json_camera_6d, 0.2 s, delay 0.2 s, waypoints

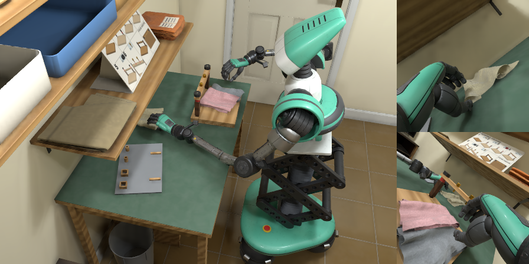R 163 -288 2042, -52 78 36, -73 -18 -66, 29, tips 15 25 124, 21 69 125, 4 69 125, -12 70 122, -27 71 109. L -213 -40 1900, -64 18 75, 52 82 24, 39, tips 15 -20 124, 21 -74 125, 4 -74 125, -13 -74 121, -28 -77 109. Base. Camera 1286, 0 -74 -67
{"right": {"position": [0.163, -0.288, 2.042], "rotation": [0.447, 0.603, -0.661, -0.728, -0.184, -0.660], "gripper": 0.029, "thumb": [0.015, 0.025, 0.124], "index": [0.021, 0.069, 0.125], "middle": [0.004, 0.069, 0.125], "ring": [-0.012, 0.070, 0.122], "little": [-0.027, 0.071, 0.109]}, "left": {"position": [-0.213, -0.040, 1.900], "rotation": [0.572, -0.540, 0.617, 0.515, 0.822, 0.241], "gripper": 0.039, "thumb": [0.015, -0.020, 0.124], "index": [0.021, -0.074, 0.125], "middle": [0.004, -0.074, 0.125], "ring": [-0.013, -0.074, 0.121], "little": [-0.028, -0.077, 0.109]}, "base": [0.000, 0.000, 0.000]}

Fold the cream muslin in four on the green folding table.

{"right": {"position": [0.163, -0.288, 2.041], "rotation": [0.447, 0.602, -0.661, -0.727, -0.186, -0.661], "gripper": 0.030, "thumb": [0.015, 0.024, 0.124], "index": [0.021, 0.069, 0.126], "middle": [0.004, 0.070, 0.125], "ring": [-0.012, 0.070, 0.122], "little": [-0.027, 0.071, 0.109]}, "left": {"position": [-0.229, -0.045, 1.904], "rotation": [0.577, -0.536, 0.617, 0.513, 0.825, 0.238], "gripper": 0.039, "thumb": [0.015, -0.020, 0.124], "index": [0.021, -0.074, 0.125], "middle": [0.004, -0.074, 0.125], "ring": [-0.013, -0.074, 0.121], "little": [-0.028, -0.077, 0.109]}, "base": [0.000, 0.000, 0.000]}
